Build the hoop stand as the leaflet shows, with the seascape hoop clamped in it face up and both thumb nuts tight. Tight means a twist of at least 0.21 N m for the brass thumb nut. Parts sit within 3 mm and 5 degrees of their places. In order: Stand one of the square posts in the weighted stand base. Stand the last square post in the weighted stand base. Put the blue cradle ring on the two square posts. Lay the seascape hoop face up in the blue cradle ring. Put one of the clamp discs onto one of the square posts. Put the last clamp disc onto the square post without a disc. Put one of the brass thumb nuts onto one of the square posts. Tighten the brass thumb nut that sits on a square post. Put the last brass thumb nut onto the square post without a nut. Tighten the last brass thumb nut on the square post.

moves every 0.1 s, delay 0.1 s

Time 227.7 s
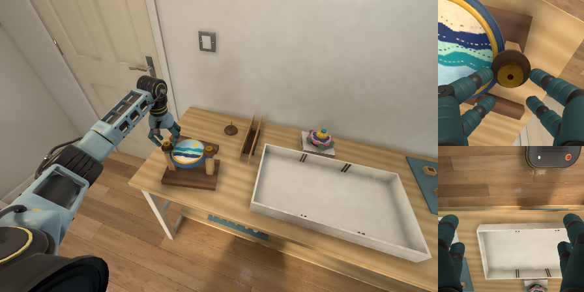C546 R603579257499600500406500535112t519434631i519566631m481566631r481434631e618557190 L447626380500600500401500485039t518527631i519473631m481473631r481527631e417583311 E520546

L490500494500431500500t500495500i500506500m500505500r500494500e502512494
L494500494500450500500t500489500i500512500m500511500r500488500e502510496
Lt500489500
Lt500497500i500506499m500506499r500495499
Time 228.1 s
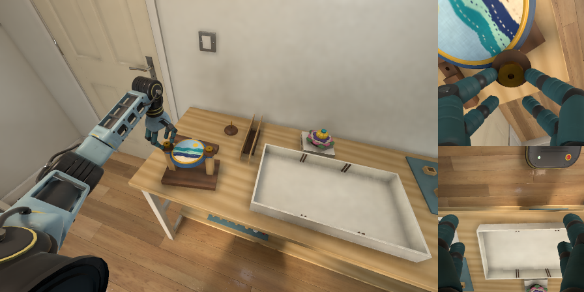C546 R604579257499600500406500535112t519434631i519566631m481566631r481434631e618557190 L445626378500600500434500425025t518520631i519479631m481480631r481519631e417586309 E520546

L499499499t500494497i500512495m500510496r500491496
Lt500489495i500519492m500515493r500485493
L500499500500504500500i500519492m500514494r500486494
L502499502500523500500t500487496i500520492m500510496r500490496
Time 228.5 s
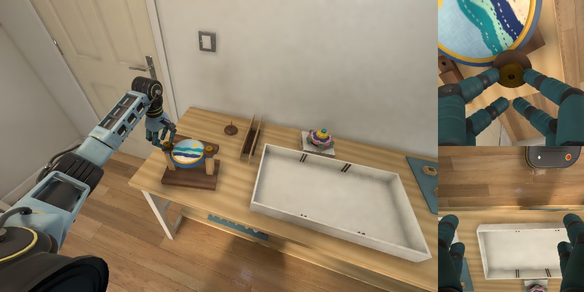C546 R604579257499600500406500535112t519434631i519566631m481566631r481434631e618557190 L445626378500600500437500422022t518519630i519481631m481493626r481507627e417587309 E520546

L505499503500545500500
L508499504500562500500
L509499503500570500500
L510499501500572500500
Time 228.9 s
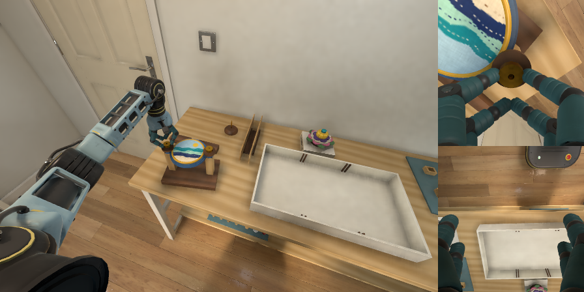C546 R604579257499600500406500535112t519434631i519566631m481566631r481434631e618557190 L446626380500600499408500461021t519518630i519481631m481494626r481506627e417585310 E520546

L511499499501573500500
L510499497500573500500
L509499494500573499500
L508499492500573499500
